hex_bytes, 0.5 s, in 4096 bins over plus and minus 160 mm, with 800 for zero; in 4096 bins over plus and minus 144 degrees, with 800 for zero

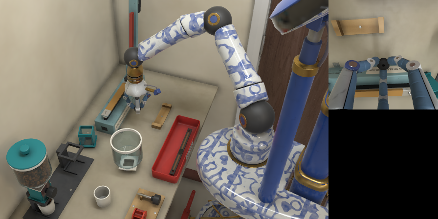R -118 1150 1164, 0 100 0, -81 0 -59, 22, tips 0 -18 146, 16 10 146, -17 10 146. Base. Camera 2022, -1 71 71, 100 1 0

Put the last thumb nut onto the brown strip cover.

73CA3F5E07FE8034DFF31800800800800800800800800800800800800
